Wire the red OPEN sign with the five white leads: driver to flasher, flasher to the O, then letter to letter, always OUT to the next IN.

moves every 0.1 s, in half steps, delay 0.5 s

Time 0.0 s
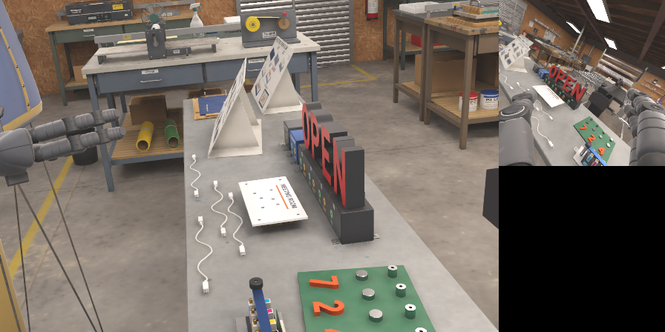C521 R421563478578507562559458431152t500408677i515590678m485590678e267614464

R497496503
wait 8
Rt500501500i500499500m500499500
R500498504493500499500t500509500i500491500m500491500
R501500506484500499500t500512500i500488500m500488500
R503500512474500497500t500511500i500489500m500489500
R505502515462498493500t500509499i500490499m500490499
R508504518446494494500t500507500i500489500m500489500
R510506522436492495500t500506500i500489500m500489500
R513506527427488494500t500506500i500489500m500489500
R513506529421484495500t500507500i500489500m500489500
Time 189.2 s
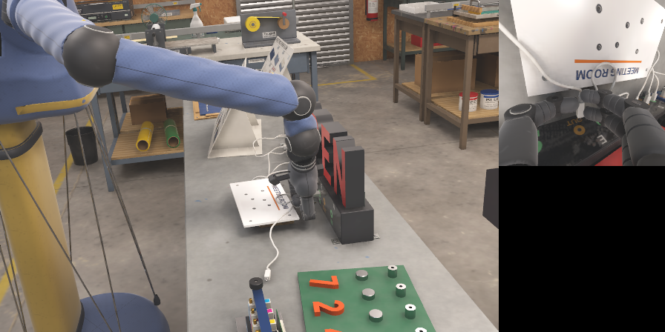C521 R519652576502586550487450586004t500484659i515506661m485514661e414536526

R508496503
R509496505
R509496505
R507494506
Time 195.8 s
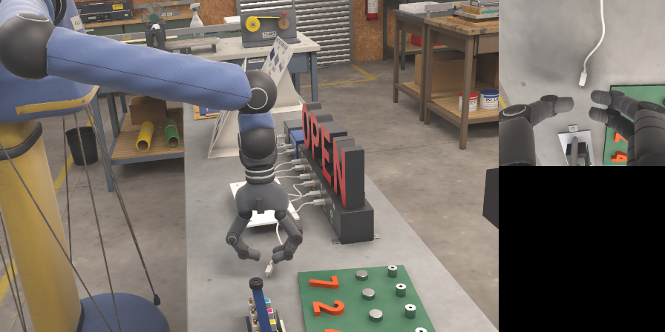C521 R492648506500600492599500489024t500476658i515523660m485523660e390527513

R502514519500506500500
R501522526500510500500
R503528530500512500500
R504530531500512500500
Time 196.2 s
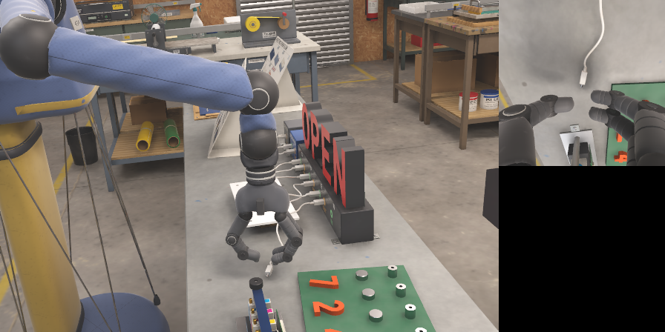C521 R492648506499600491599500488024t500476658i515523660m485523660e390527514

R502528528500510500500
R501524522500508500500
R500518513
R498512505
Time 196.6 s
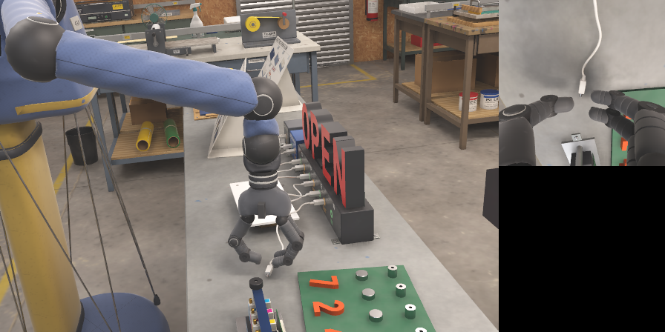C521 R493653510498600491598500482024t500476658i515523660m485523660e392528515

R496506502
R496504502
Ri500500502
R496502502498500501500
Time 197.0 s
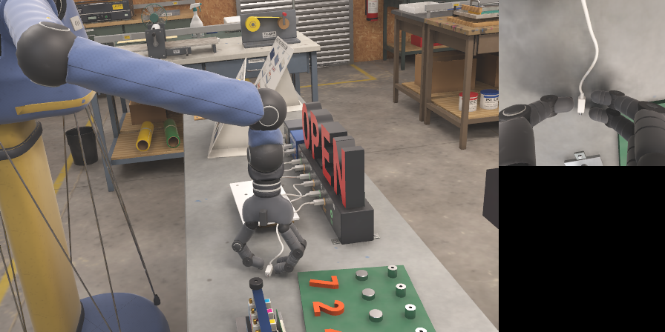C521 R494660515497600491597501475024t500476658i515523660m485523660e396532517

Ri500501503
hold
R495502503t500504501i500498503m500496500
Ri500497502m500495500
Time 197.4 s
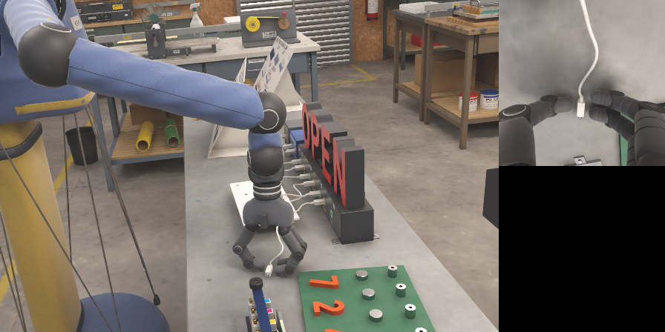C521 R494661515498600492597500475024t500476658i515522658m485523660e396532517

R495500503t500504500
Rt500503500i500497501m500495500
Rt500503500i500497501m500495500
R495498503t500503500i500497501m500495500
Rt500503500i500497501m500495500
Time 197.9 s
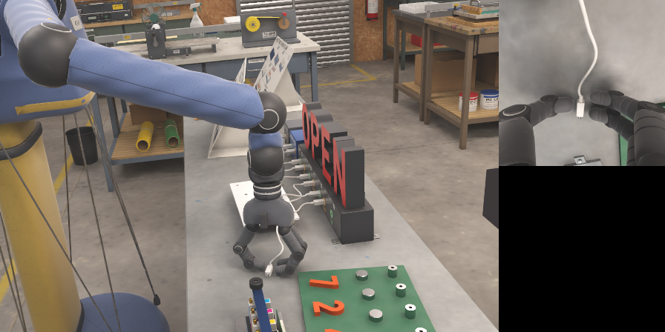C521 R494661515498600491597500475022t500477658i515521658m485522660e396532517

Rt500504500i500497501m500495500
Rt500498500i500497501m500501500
Rt500498500i500497501
R496500502t500504497i500498499m500495497
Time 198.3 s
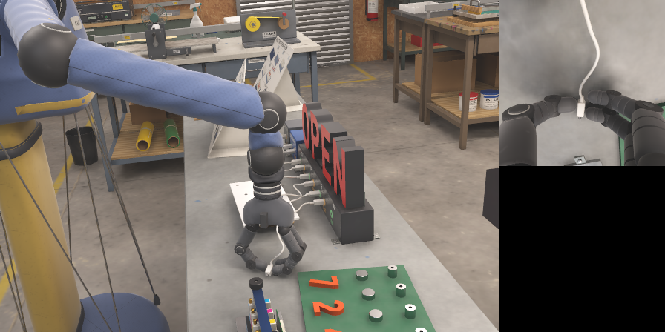C521 R494661515497600491597500475012t500482658i515517658m485515660e396532517

Rt500511494i500495497m500490495
Rt500515492i500493496m500487494
Ri500492496m500488494
hold
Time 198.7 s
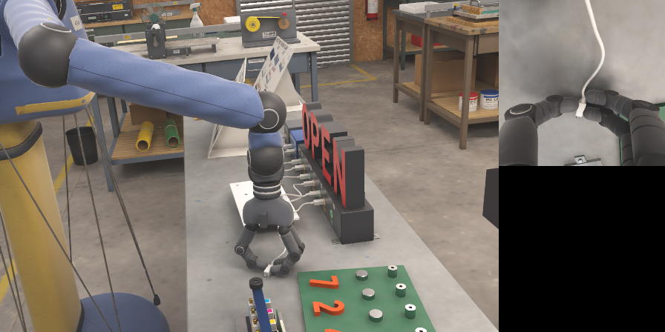C521 R494661515497600491597500475008t500484659i515515659m485513661e396532517

Ri500492497m500487494
hold
R498496501
R496494502
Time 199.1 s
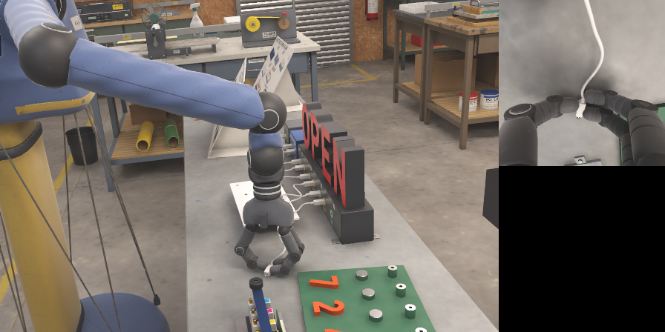C521 R494661515497600491597500475006t500485658i515513658m485512660e396532517

R497492503
R500484504t500514492i500491496m500487493
R503474505499498498500
R505464511497492495500
R507454515497486493500
R511442519492476488500
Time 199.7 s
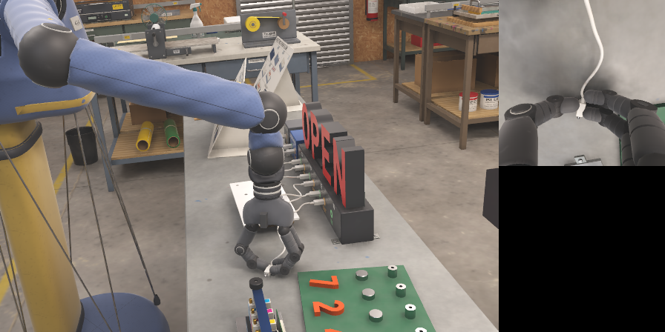C521 R494661515497600491597501475005t500485658i515512658m485512660e396532517

R515434524488466484500
R515430533484456481500
R516432543481444482500
R516436559478436486500
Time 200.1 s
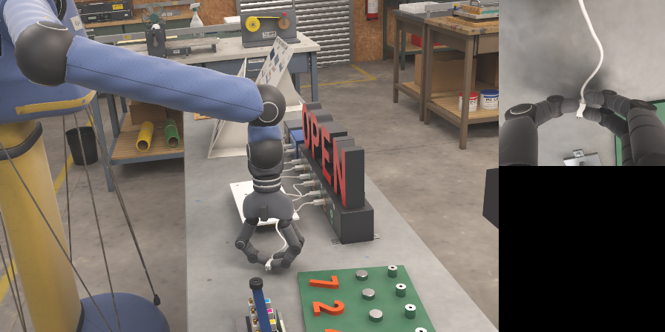C521 R495655516500599490598498479005t500485658i515512658m485512660e393530515

R513444571479432492500
R510458579482430499500
R507474581489428505500
R506494574498430510500
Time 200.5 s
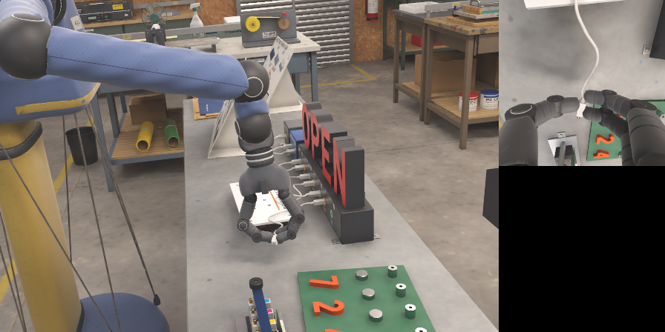C521 R498643521514598483599486503005t500485658i515512658m485512660e386526512

R506510566505432511500
R512524554515434513500e518504505
R518534540524436513500e526504508
R528538527532440512500
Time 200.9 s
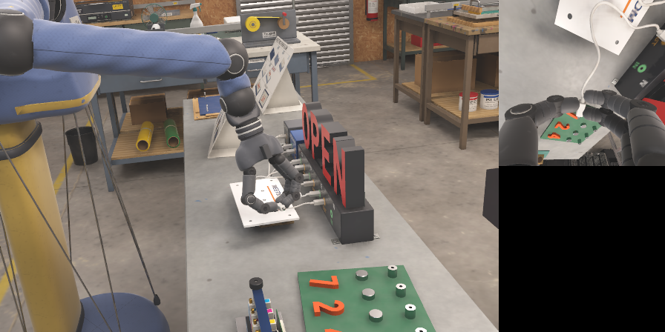C521 R502631538531593481579486560005t500485658i515512658m485512660e381524510

R534538517535442510500
R539534513535446508500
R540526510532454507500
R533518509529462504500
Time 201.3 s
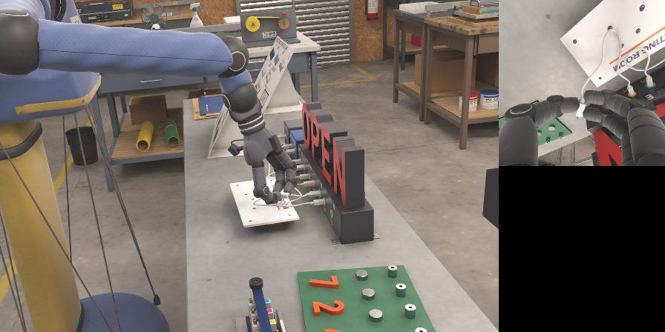C521 R504633550529596498545488589005t500485658i515512658m485512660e383524511

R526512508523470502500
R518506505513480500500
R511500506509490500500
R502498504504496500500
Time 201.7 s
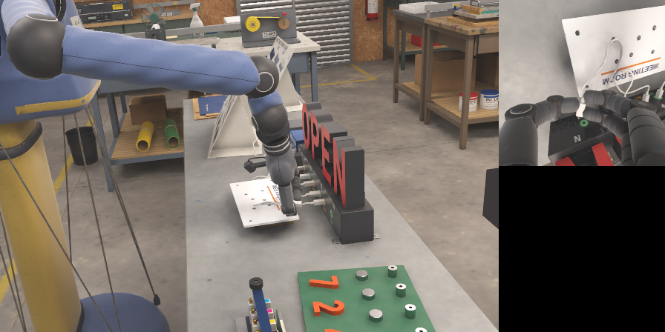C521 R513643556512593534500465594005t500485658i515512658m485512660e400530518

hold
hold
R503498503
R509502505499498498500
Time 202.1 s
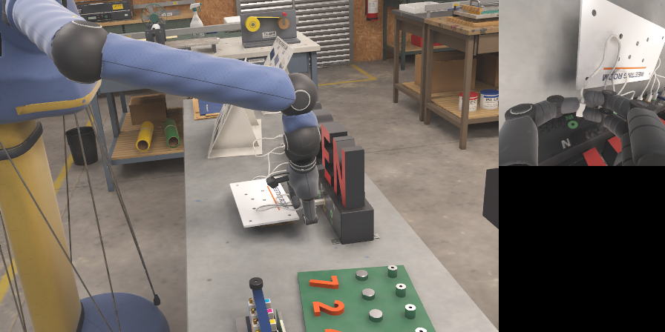C521 R518646557502587550483451586005t500485658i515512658m485512660e412533525

R515506504498496496500
R520510504498496496500
R516514506
R508516503499498498500
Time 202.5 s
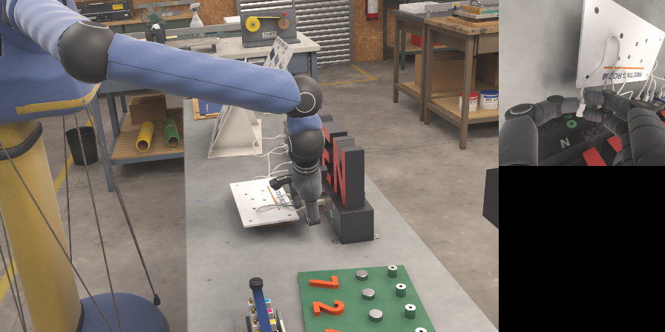C521 R519646558501586551482450585005t500485658i515512658m485512660e413533525

R502514504
R499508503
R496502502
hold
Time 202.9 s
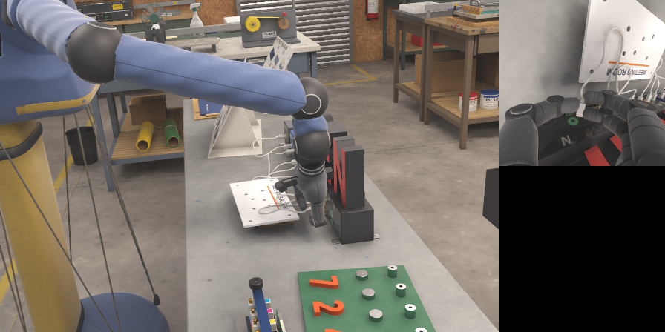C521 R522648558502586551479451585005t500485658i515512658m485512660e416534527

hold
hold
R498496501499502498500t500516490i500490495m500485492
R500496500499504498500
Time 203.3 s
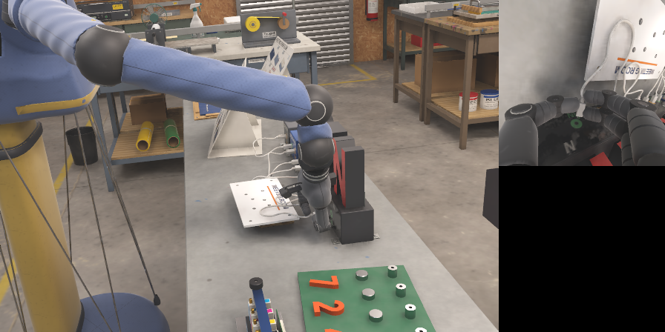C521 R524652558502586550478451584005t500485658i515512658m485512660e419536529

R503496501m500484492
R508496503i500489495
R509496505502500499500
R509496505e523500516
R506496504
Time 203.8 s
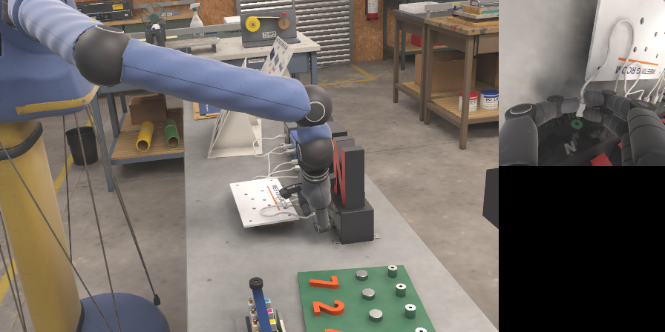C521 R524652558502587550478452585005t500485658i515512658m485512660e418536529

R505494502
R505496502
R508496503
R508496503
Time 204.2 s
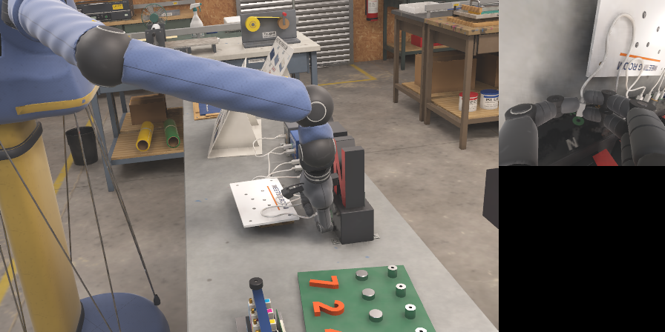C521 R526652558503586551479451585004t500485659i515511658m485512661e419537529

R511496504
R511496504
R513494505
R513494505
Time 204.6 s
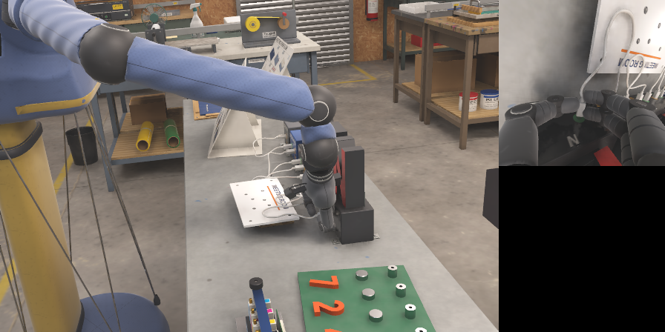C521 R527652558503586551479451585004t500485659i515511658m485512661e421536531

R512496503
hold
hold
R503494503
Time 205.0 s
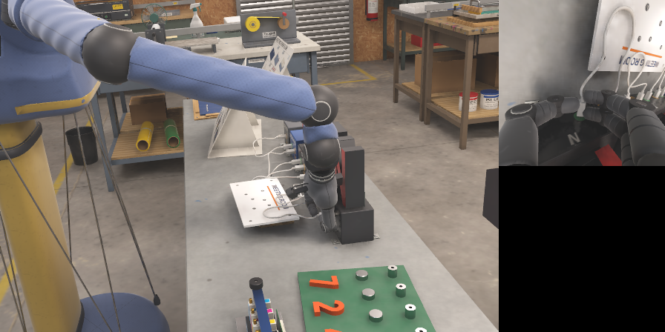C521 R528652558503586551479451585004t500485659i515511658m485512661e422536532

R499494503
R496494502t500517489m500483491
R495494503
hold
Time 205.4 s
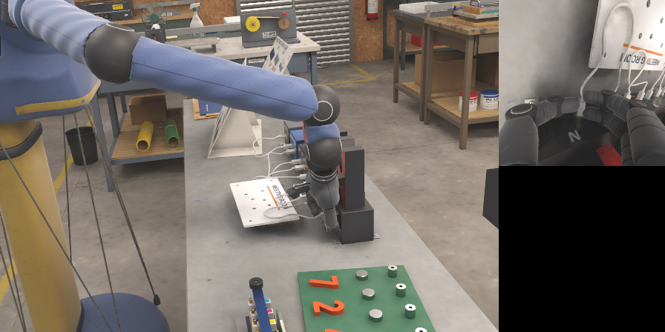C521 R529652558503586551479451585004t500485659i515511658m485512661e423536532

hold
hold
R496496502
R494494501
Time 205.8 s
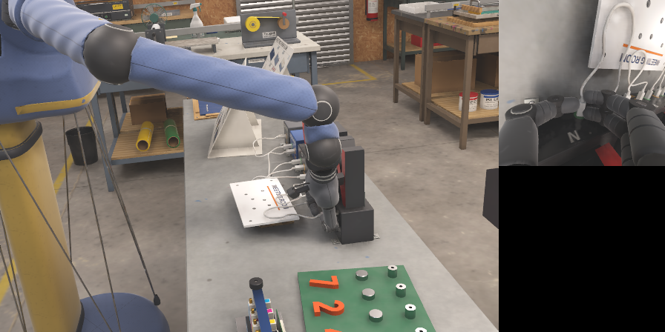C521 R529652559504586551479451585004t500485659i515511658m485512661e422536531

hold
hold
R496494502
hold
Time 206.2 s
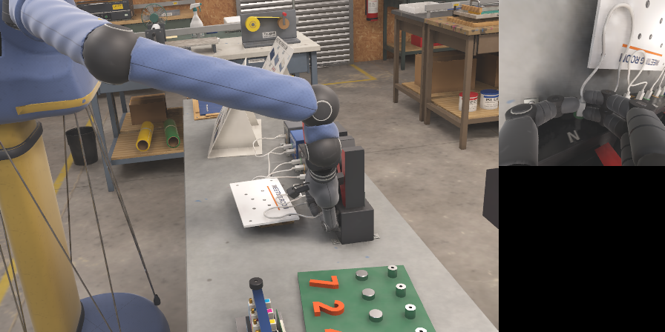C521 R529652559504586551479451585004t500485659i515511658m485512661e422536531

hold
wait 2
Rt500512494i500496499m500490496
Rt500493506i500511507m500509506
Rt500476511i500526512m500526510
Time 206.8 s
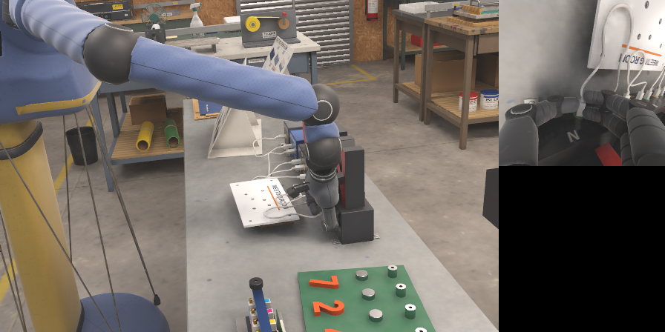C521 R529652559503586551479451585004t500485659i515511658m485512661e422536531

Rt500473510i500525510m500528510
R497498503t500478505i500523507m500524505
Rt500490501m500512502
Rm500505500
Rm500501500
Rt500499500
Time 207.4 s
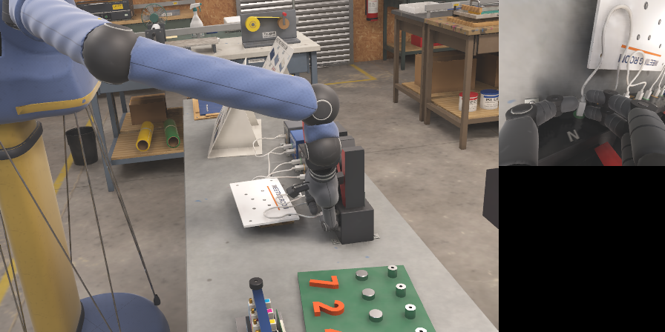C521 R528651558503586551479451585031t500472667i515526668m485526669e422536531

hold
hold
hold
R496494500
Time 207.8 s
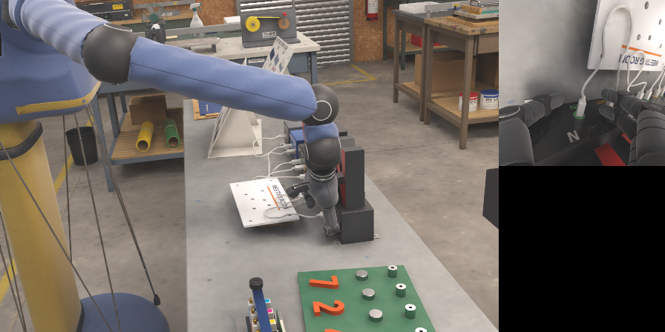C521 R528652559503586551479451585063t500457671i515542672m485543672e422536531

R493492499
R487486495497500499500
R481482493494502496500
R473474488488502492500
R461466487480502490500
R451456485474504486500
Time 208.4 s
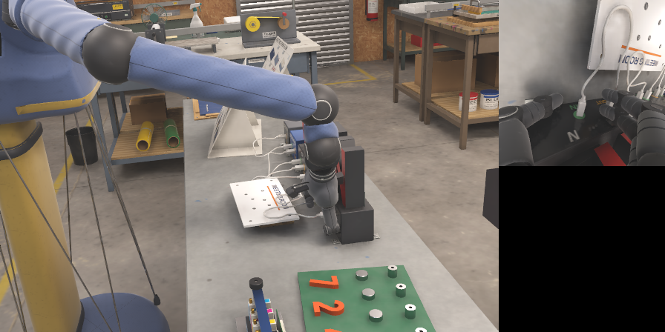C521 R528651558503586551479451585064t500456671i515543672m485543672e421536531

R441450483469506481500
R433442485465508477500
R429436489462512476500
R426432492460512475500
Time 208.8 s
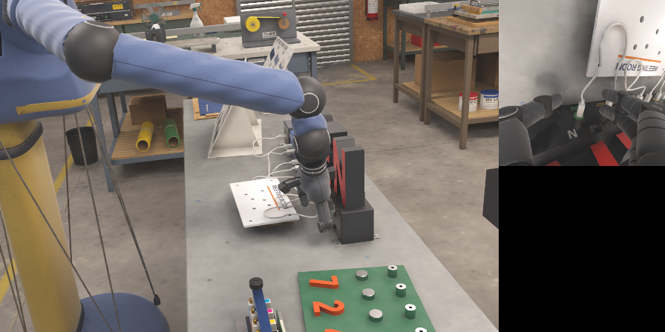C521 R524648556507589544478458588064t500456671i515543672m485543672e414533526

R426432492460512475500
R431432494464512475500
R437436496469512477500
R446448498473510480500
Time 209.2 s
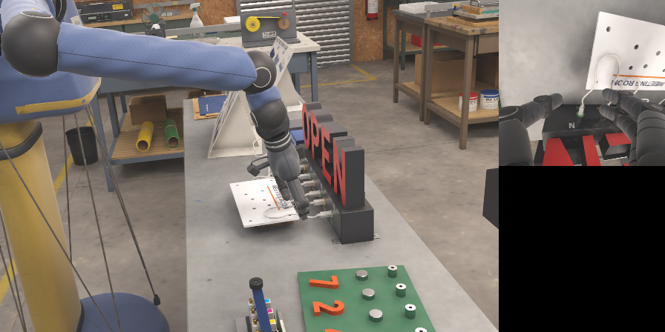C521 R511637551524595519479485597064t500456671i515543672m485543672e391526514

R460458499477508484500
R471470500484506490500
R480482500490504493500
R489490501
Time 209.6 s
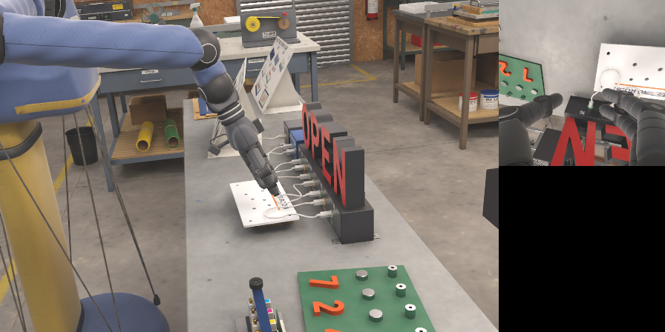C521 R494620548545588486491520598064t500456671i515543672m485543672e365519507

R496494502
hold
hold
hold
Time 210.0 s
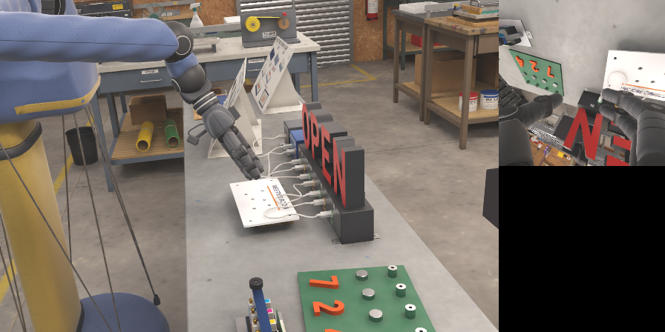C521 R488613547552581473498532595064t500456671i515543672m485543672e359517506

hold
hold
R500498504
hold
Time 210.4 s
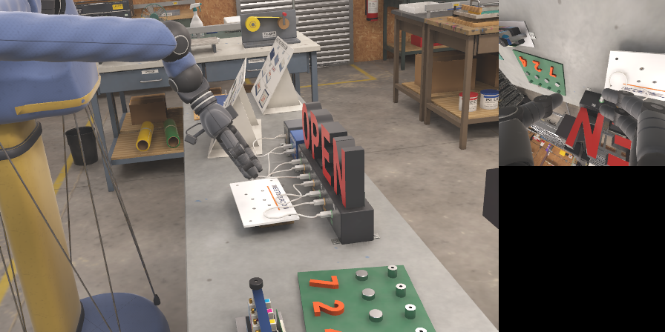C521 R487613547552581473498533594064t500456671i515543672m485543672e359517506

hold
hold
hold
hold
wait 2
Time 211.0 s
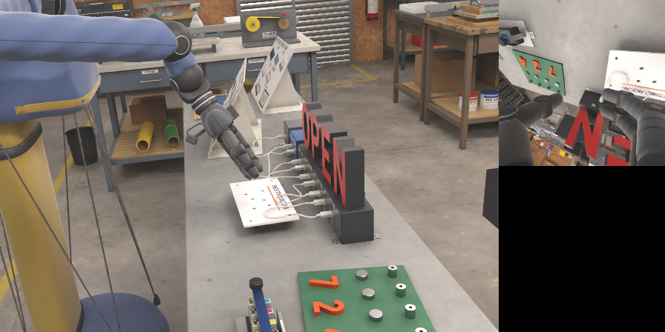C521 R488613548552581473498533594064t500456671i515543672m485543672e359517506

hold
hold
hold
hold
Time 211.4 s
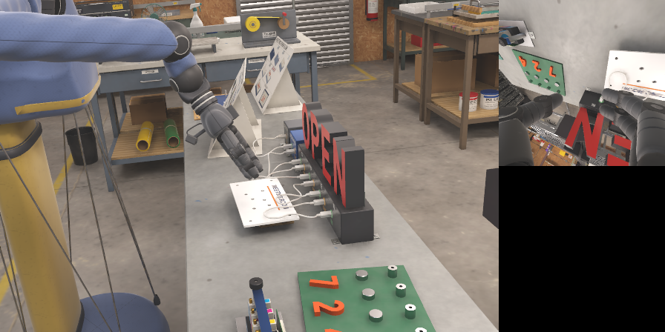C521 R488613548552581473498533594064t500456671i515543672m485543672e359517506

hold
hold
hold
hold
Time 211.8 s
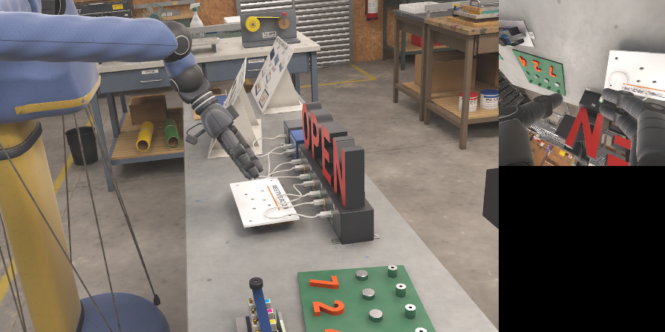C521 R488613547552581473498533594064t500456671i515543672m485543672e359517506

done
